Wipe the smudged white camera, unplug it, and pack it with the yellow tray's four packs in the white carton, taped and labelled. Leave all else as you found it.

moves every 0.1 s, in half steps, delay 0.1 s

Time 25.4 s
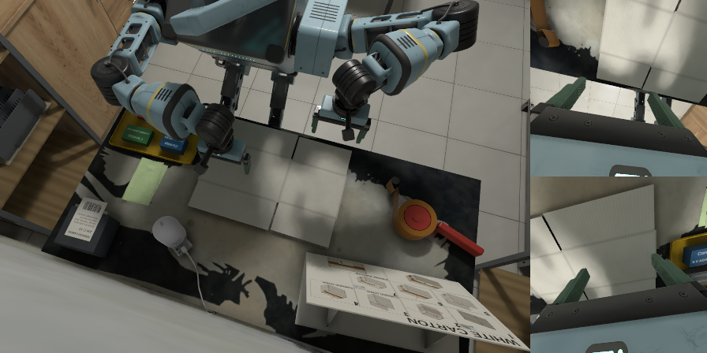C567 R468710351500600500404500530110e403665391 L543695367499600500405499530110e607645409

hold
R500496500 L500496500
R500486500e502492501 L500488500e499484504
R500474500e503484503 L500476500e498468506
R499466502e504474506 L499466502e497456507
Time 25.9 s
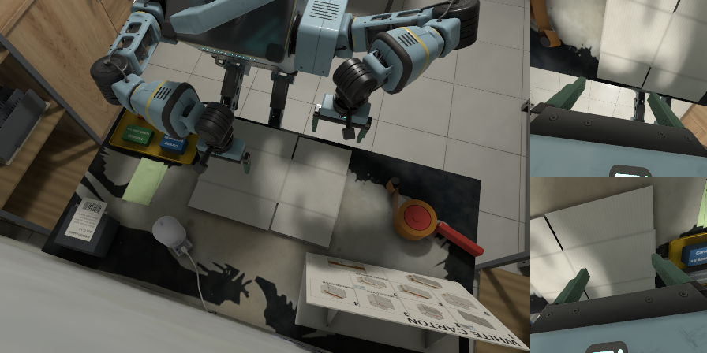C567 R468707351500600500404500530110e403663392 L543692366499600500405499530110e607641410

R502458501e504466506 L499458502e496452509
R500454500e506464507 L502454501e496452509
R500456500e504464506 L502456501e497454507
R500460500497500501500e504464506 L500460500e498456506
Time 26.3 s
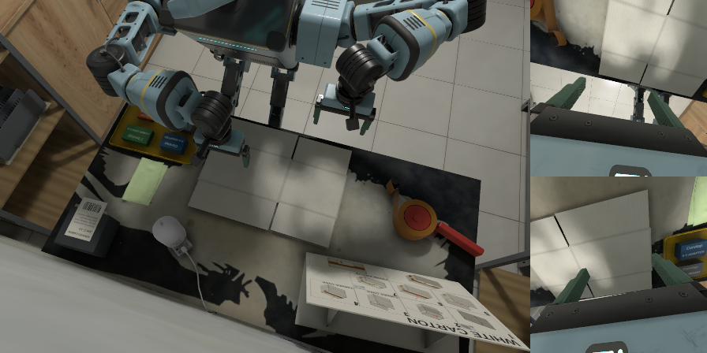C567 R468698352500600500404500530110e404658392 L543683367499600500405499530110e606633411

R500464500e502466505 L500464500498500499500e498458506
R500462500500500500500e504466506 L500462500e498458506
R500462500e505464504 L500462500e499458504
R500462500e504462506 L500462500e499456504
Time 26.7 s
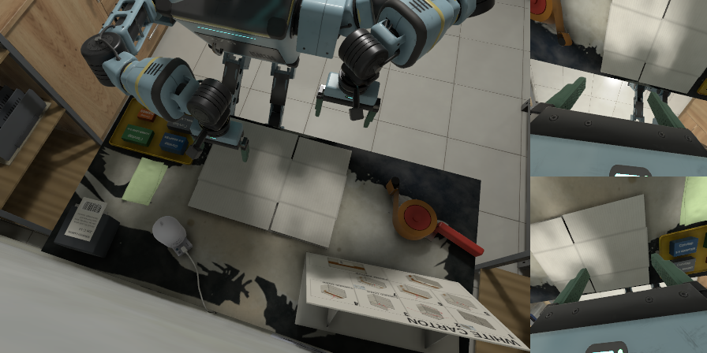C567 R468688352500600499404500530110e405647394 L543674367500600499405500530110e606621413

R501460498e504460506 L500460500e498454506
R501458498e504460506 L500458500e498454506
R500458500e504460506 L500456500e498454506
R500458500e504460506 L500458500499500502500e498454506
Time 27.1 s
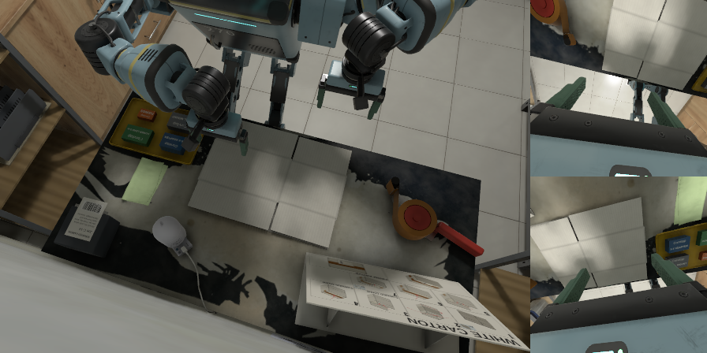C567 R468679351500600499404500530110e406638395 L543664367500600499405500530110e605611414

R500458500e504458506 L500458500e498452506
R500456500e505454509 L500458500e496448505
R500458500e505456509 L500458500e494448504
R500460500e505458509 L500458500e494450504
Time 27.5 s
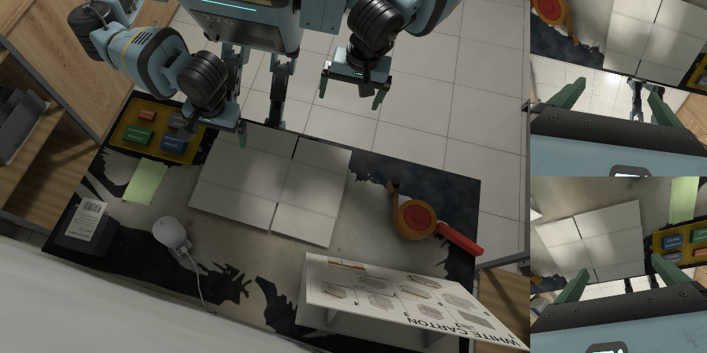C567 R468670351500600499404500529110e407631397 L543656367499600499405499530110e605602415

R500462500e505460509 L500462500e495450502
R500470500e506462511 L501470498e496450500
R500482500e505472509 L501482498503500499500e494458498
R500498500503500499500e503490503 Le495478496
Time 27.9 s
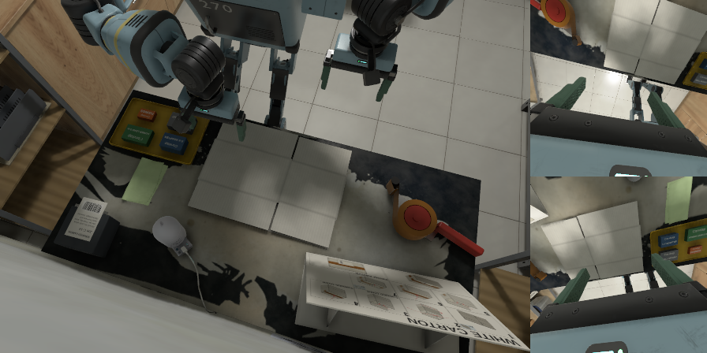C567 R468662351500600499404500530110e409621399 L543648367499600500405499530110e603589415

Re503504499
hold
R500496500 L500496500
hold
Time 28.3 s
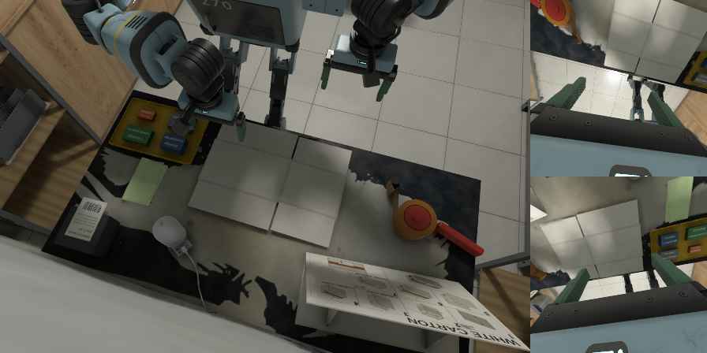C567 R468663351500600500404500529110e409621399 L543648367499600500405499530110e603588415

hold
B506500505
B519499516
B535499530
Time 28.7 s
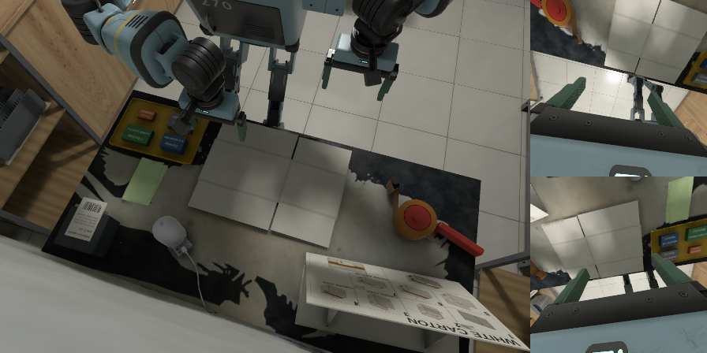C567 R469663350500600500404500528110e409621398 L543648366499600500404499529110e603588415

B547499539
B552499543
B550500542
B541500535
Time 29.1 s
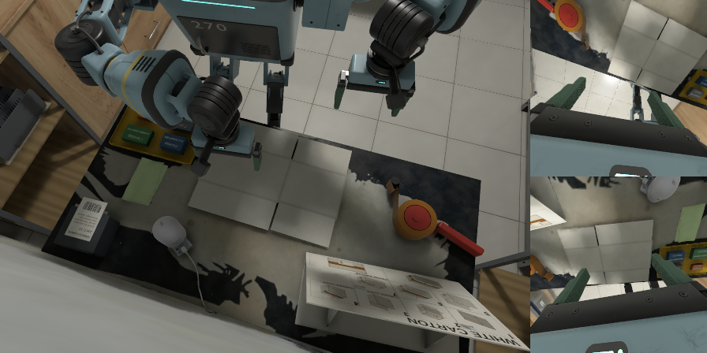C567 R478663328500600500401500517110e412621372 L550648353499600500401499517110e604588411

B527499523
B511499510
hold
hold
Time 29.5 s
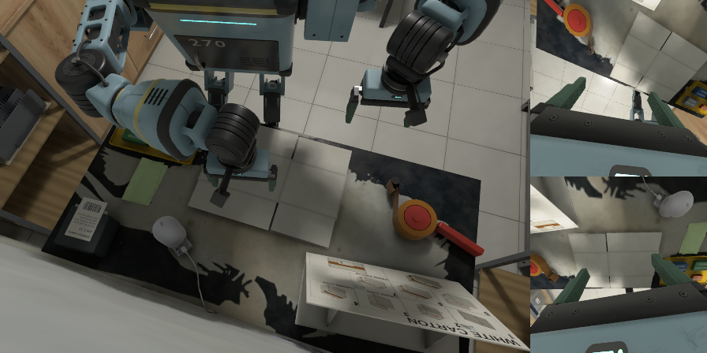C567 R484663318500600501401500511110e417621355 L554648347499600500401499511110e604588407

hold
hold
hold
hold
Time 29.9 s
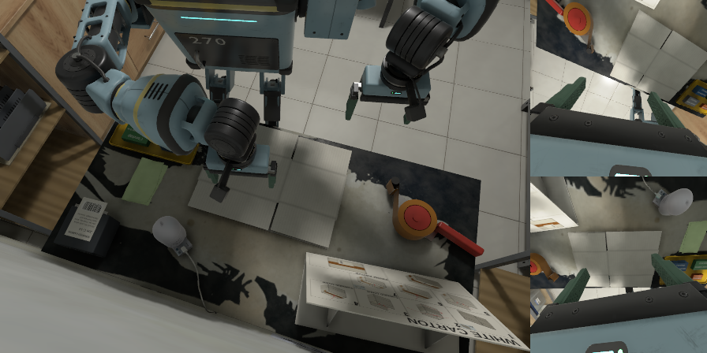C567 R484663320500600500401500511110e416621355 L554648348499600500401499511110e604588408

hold
hold
hold
R550520543518504471494 L536526465486514503496
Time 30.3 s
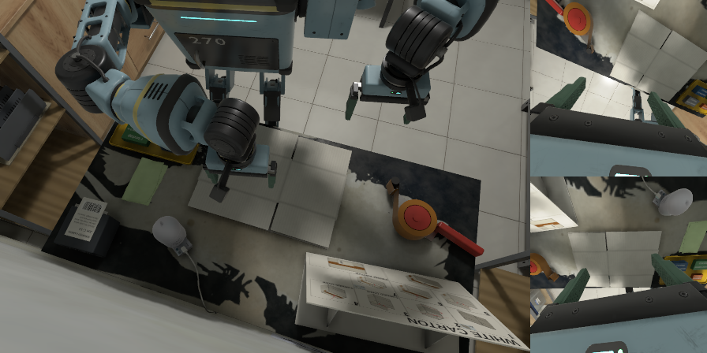C567 R484663320500600500401500511110e416621355 L554648349499600500401499511110e604588408

R598534590538508442500 L570552431470526505500
R612518609551514432500 L580568422466532504500
R607486611559522433500 L573572424466536499500
R584462598563526439500 L556576430468540494500
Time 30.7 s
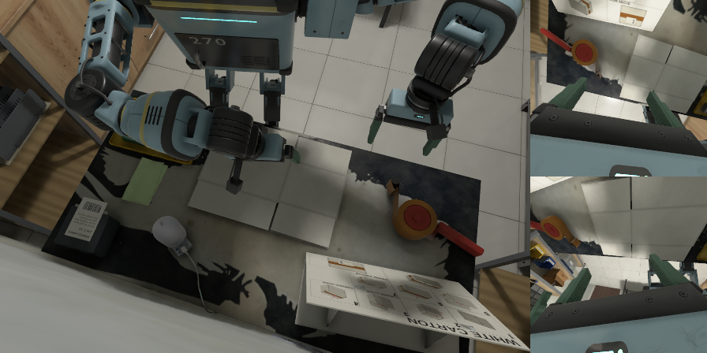C567 R506666341546583530412538529104e412641354 L570662333494597477406502534106e616612410

R569444581564528446500 L541578434471540491500e516578502
R556428561569532452500 L528584434471544486500e507552498
R544414546576536455500 L516596431467554480500e504564491
R530410523585536460500 L494602433466560476500
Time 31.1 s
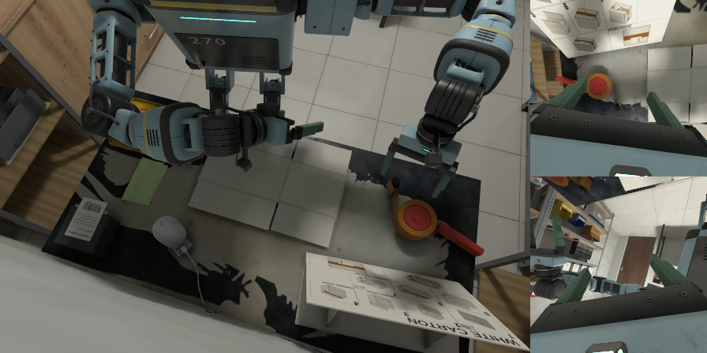C567 R518652356580538546440541569104e409660358 L577681318491591458425521562106e618629409

R519408497589536464500 L470598434467562474500
R507416471589538471500 L449590439469564470500
R496430451591536476500 L431580445469564469500
R488448433592534480500 L416568452469562469500
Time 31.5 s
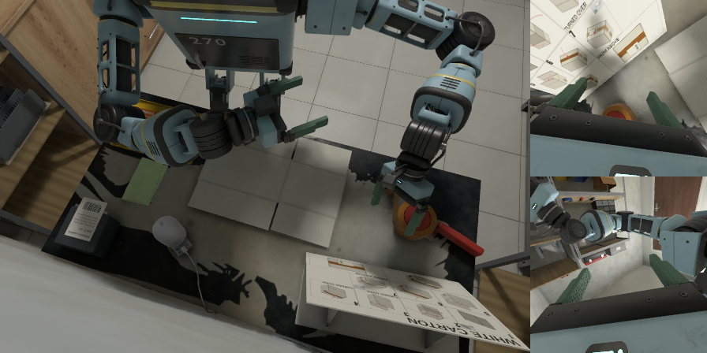C567 R520634351595491531469493595104e406673364 L567701305486581444468550580106e613657403

R481466417594534486500 L405560458469562469500
R476488404595536488500 L396550463468562468500
R471510398594536492500 L387540470466562467500
R466534396593534494500 L382532477465562469500
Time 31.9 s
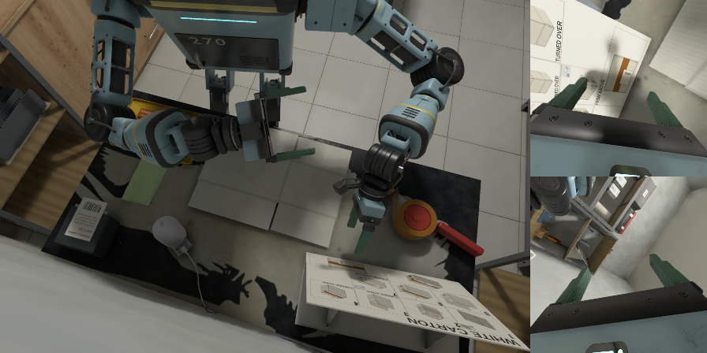C567 R516630333597474496487438578104e399674365 L548711298477573435513568572106e606670397

R458552395592534496500 L379526484465560469500
R449574396593536498500e446382479 L378520493465560469500
R441592399592540502500e465390486 L375514500463560468500
R434608411590542506500 L377510507461558469500
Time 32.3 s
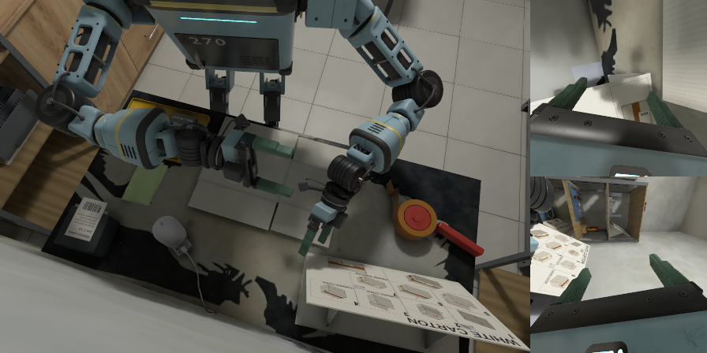C567 R505646308588493453498401512104e384648360 L518717295460561431561573529106e594682387

R426616426590544507500 L376508513460558471500
R420620442585544508500 L382506522462556472500
R412620456582546509500 L388502529461554474500
R413608474575544511500 L399502531462550476500
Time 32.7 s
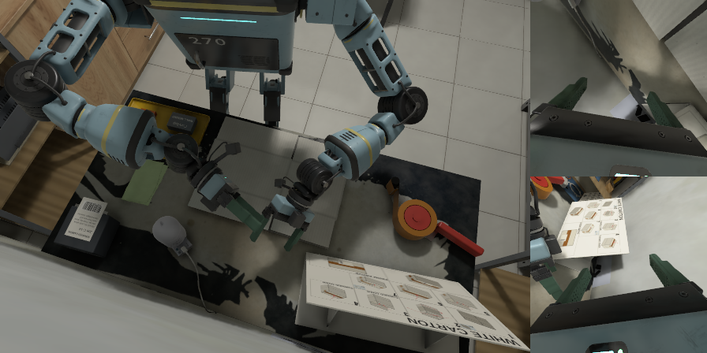C567 R488672295568535435496414449104e383630359 L492719299443551435578559478106e585685380

R418590489565540511500e527410502 L414502533465544480500
R423580500558536512500e538418502 L425502531471538482500
R428566504549534511500e541424505 L435502528474534485500
R436550509541532510500e549426507 L448502527477530489500
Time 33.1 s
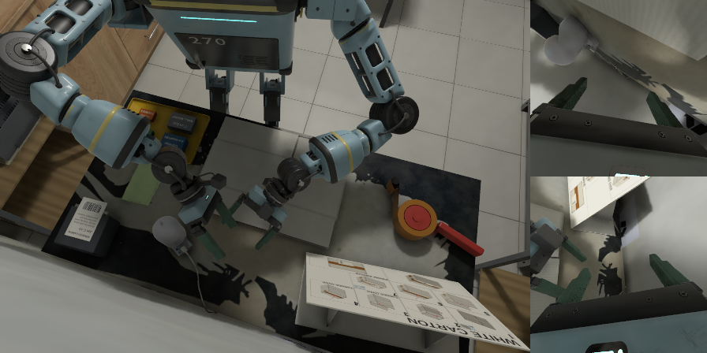C567 R470690293546567442482444419104e389613360 L474719306431545443573537442106e579685374

R441538513537528510500e546440508 L457502526480526490500e494494489
R444534512535528510500e522472504 L459500527480524490500e485496483
R438538516538530508500e483512500 L454504529477526487500
R411538529549542513500e455534499 L438502538470536484500
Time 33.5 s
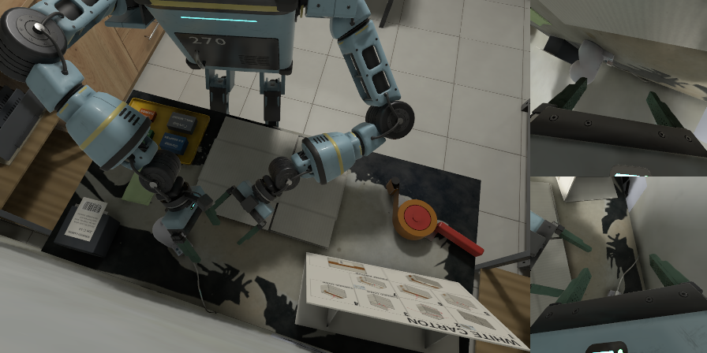C567 R457698296529584455466465413104e393607361 L464720312424542450562520424106e575684370

R387536546562554518500 L428504547464542482500
R378518559567562520500 L450504534475528488500
R382494563565562521500e478502506 L483498510491510496500
R424490545543542517500 L501500503
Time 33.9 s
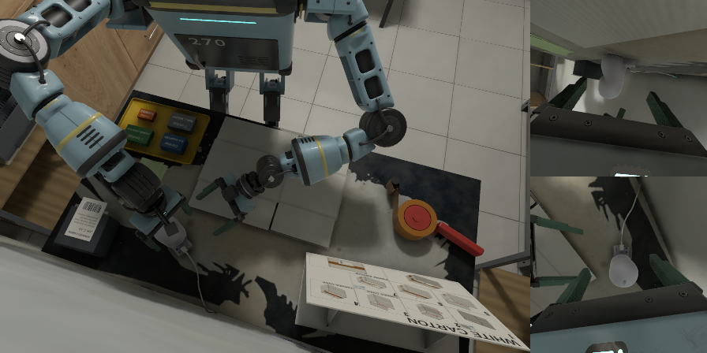C567 R434703305506599487436494424104e385611361 L454720319419541458545500411106e570682365

R474496518517516507500
hold
hold
hold
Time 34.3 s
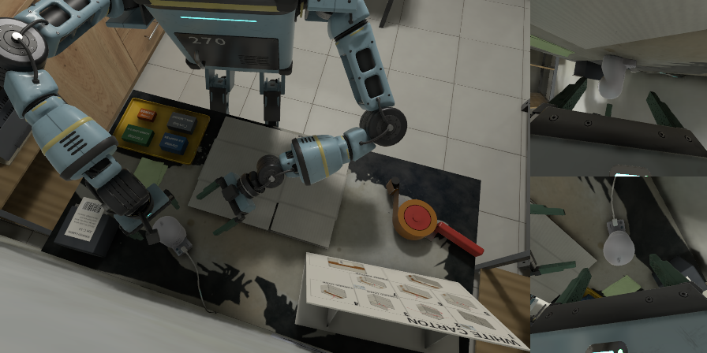C567 R427702309501600500427501432104e384611362 L454720319419541459545500411106e570681365

hold
R501534496499502502500e498530493
R503568493499506502500e497564486
R503580493500506500500e494578487
R503572493498506499500e495574491
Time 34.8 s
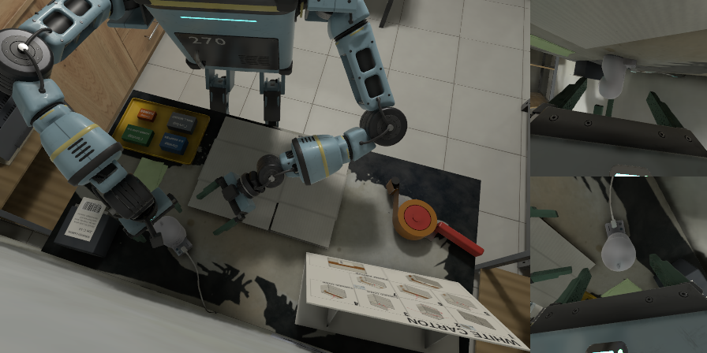C567 R428712308500600500425500434104e384622360 L454720319419541459545500411106e570681365

R501560498e500556494
R500540500500502500494e503532497
R503518499
R502506501500500500494
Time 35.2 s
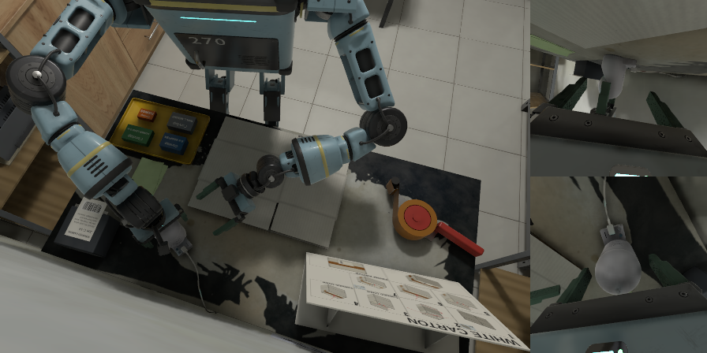C567 R428722307500600500423500436098e384630359 L454720319419541459545500411106e570681365

hold
R499500502500500500494
hold
R500500500500500500494
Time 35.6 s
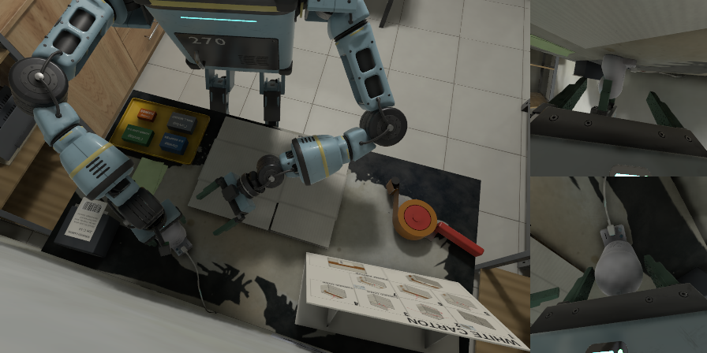C567 R428723308500600500423500436086e384631359 L454720319419541459545500411106e570681365

hold
R500500500500500500494
hold
R500500500500500500494
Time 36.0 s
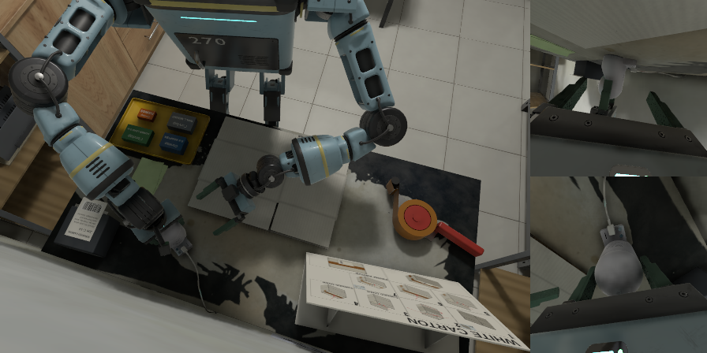C567 R428723308500600500423500436074e384631359 L454720319419541459545500411106e570681365

hold
R500498500500502500500
R503490499500516500500
R504482500500534500494
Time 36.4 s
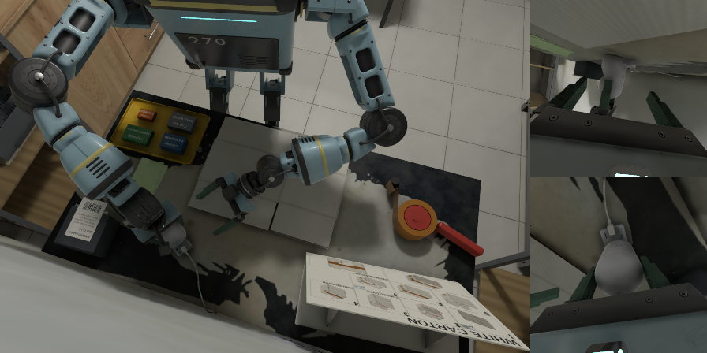C567 R428723308500600500423500436072e384631359 L454720319419541459545500411106e570681365

R510484502499554502500 L500500500
R512490503499568502500e500502500
R513494501500574500500e500504500
R513498501498576499500e508498497
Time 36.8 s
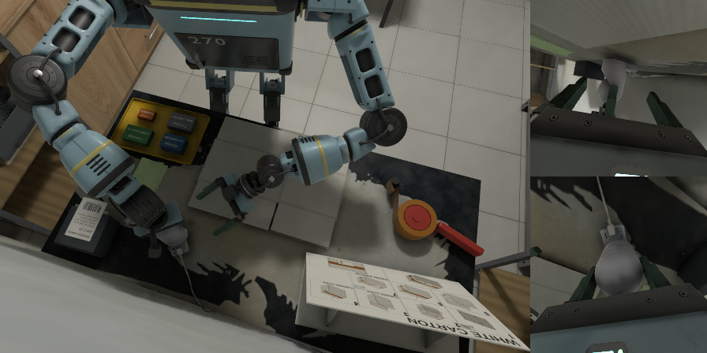C567 R430720308499600500405499470072e384630359 L454720319419541459545500411106e570681365

R513498501497576501500e512492496
R512502503500572500500e512494496
R508510501500552500500
R504518500499528502528
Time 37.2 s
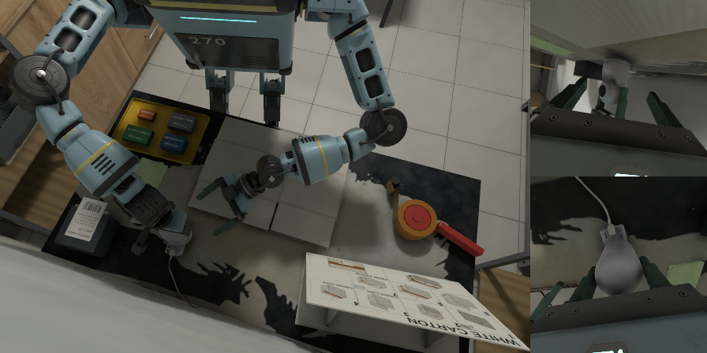C567 R433721308500600500405500531072e387629358 L454720319419541459545500411106e570681365

R502514501500512500500
hold
hold
hold
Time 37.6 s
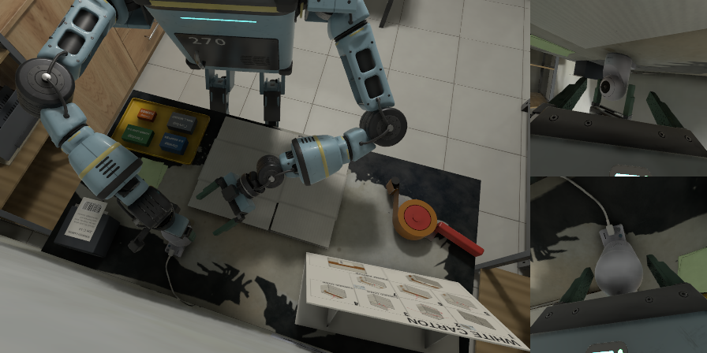C567 R433723308500600500408500539100e388630358 L454720319419541459545500411106e570681365

hold
hold
hold
hold
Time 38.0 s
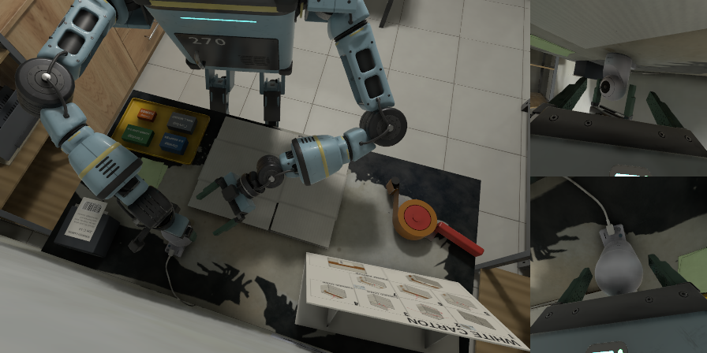C567 R433723308500600500408500539100e388630358 L454720319419541459545500411106e570681365

hold
hold
R500448500
R496400505500494500494
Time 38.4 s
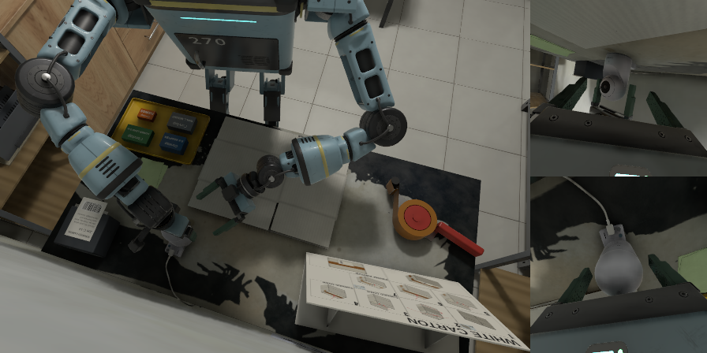C567 R433723308500600500408500539100e388630358 L454720319419541459545500411106e570681365

R477408530500470500500e454436525
R459450559502446501494e437452533
R448478572502432501500e426472540
R445494575503428499494e425484543
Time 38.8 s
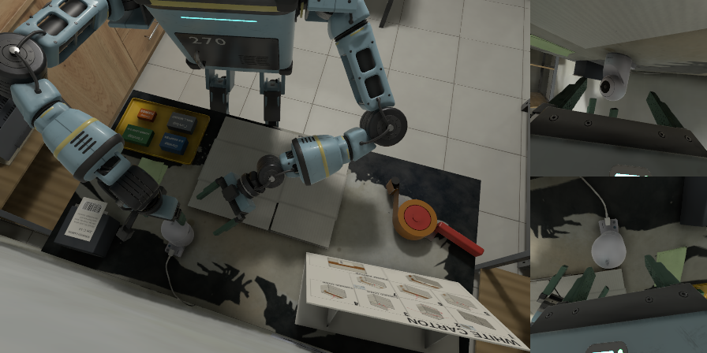C567 R429706315499600500402500518088e378618363 L454720319419541459545500411106e570681365

R444502577503426499500e428488547
R446506576503426499494e429498549
R450516573503426499500e429524549
R451528569502426501494e433532549
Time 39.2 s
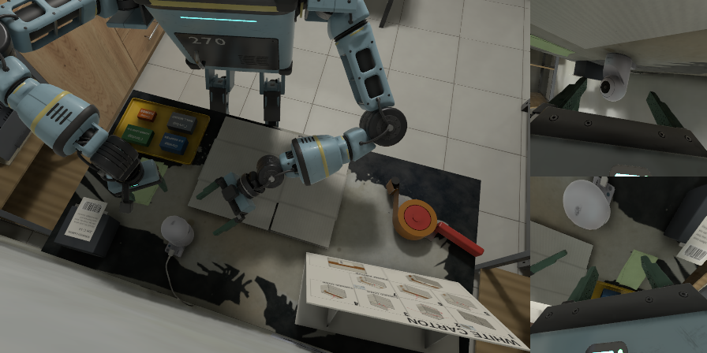C567 R415706333500600500410500456076e357618376 L454720319419541459545500411106e570681365

R452542567500426500500e440544549
R453548563501428498494e449544548
R456552562503426499500e452550550
R460550557502432501494e460546547
